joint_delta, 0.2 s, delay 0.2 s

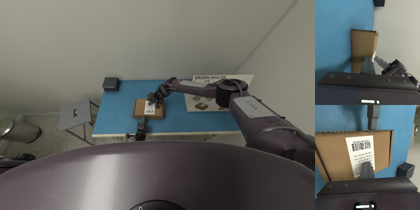R joints 65 14 -104 62 -37 6 139, 517 50 88, 5 50 -86, 4 86 50, 0. L joints -4 21 -69 73 62 0 -55, 411 97 62, 97 -6 -24, 24 -1 97, 0. Torso joints 906. Base. Camera 118 -3 799, 48 -1 -88, -2 -100 0

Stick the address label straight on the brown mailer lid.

R507532489569511473523504 L500500500501500500499503 B500500500
